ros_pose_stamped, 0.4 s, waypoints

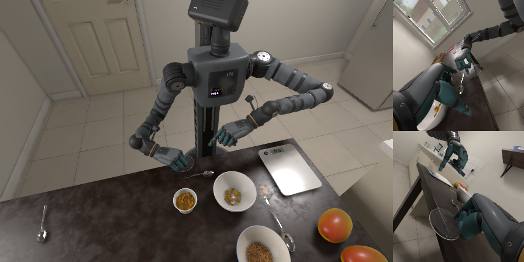R 310 -214 765, 33 47 -82, 47 67 57, 0, tips 21 44 81, 17 47 124, 6 44 74, -10 40 66, -22 38 60. L 299 -52 852, 4 -37 -93, -8 92 -37, 72, tips 15 12 123, 16 -105 124, 6 -44 74, -10 -40 66, -21 -39 60. Camera 764 -272 1464, -67 16 -73, 25 97 -1
right_pose: {position: {x: 0.3097, y: -0.2139, z: 0.7646}, orientation: {x: 0.286, y: 0.910, z: 0.285, w: 0.092}}
right_gripper: {position: 0.0000}
right_thumb: {thumb_x: 0.0211, thumb_y: 0.0442, thumb_z: 0.0806}
right_index: {index_x: 0.0173, index_y: 0.0473, index_z: 0.1243}
right_middle: {middle_x: 0.0059, middle_y: 0.0438, middle_z: 0.0742}
right_ring: {ring_x: -0.0095, ring_y: 0.0401, ring_z: 0.0661}
right_little: {little_x: -0.0222, little_y: 0.0384, little_z: 0.0601}
left_pose: {position: {x: 0.2986, y: -0.0521, z: 0.8523}, orientation: {x: -0.042, y: 0.981, z: -0.189, w: 0.010}}
left_gripper: {position: 0.0719}
left_thumb: {thumb_x: 0.0151, thumb_y: 0.0123, thumb_z: 0.1230}
left_index: {index_x: 0.0156, index_y: -0.1055, index_z: 0.1238}
left_middle: {middle_x: 0.0061, middle_y: -0.0438, middle_z: 0.0744}
left_ring: {ring_x: -0.0098, ring_y: -0.0401, ring_z: 0.0660}
left_little: {little_x: -0.0214, little_y: -0.0393, little_z: 0.0596}

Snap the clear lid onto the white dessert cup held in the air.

right_pose: {position: {x: 0.3096, y: -0.1975, z: 0.7634}, orientation: {x: 0.285, y: 0.910, z: 0.285, w: 0.091}}
right_thumb: {thumb_x: 0.0213, thumb_y: 0.0446, thumb_z: 0.0813}
right_index: {index_x: 0.0163, index_y: 0.0523, index_z: 0.1253}
right_middle: {middle_x: 0.0059, middle_y: 0.0434, middle_z: 0.0743}
right_ring: {ring_x: -0.0096, ring_y: 0.0398, ring_z: 0.0665}
right_little: {little_x: -0.0222, little_y: 0.0384, little_z: 0.0600}
left_pose: {position: {x: 0.2985, y: -0.0523, z: 0.8523}, orientation: {x: -0.042, y: 0.981, z: -0.189, w: 0.010}}
left_gripper: {position: 0.0714}
left_thumb: {thumb_x: 0.0150, thumb_y: 0.0120, thumb_z: 0.1231}
left_index: {index_x: 0.0155, index_y: -0.1056, index_z: 0.1240}
left_middle: {middle_x: 0.0061, middle_y: -0.0437, middle_z: 0.0743}
left_little: {little_x: -0.0211, little_y: -0.0394, little_z: 0.0596}
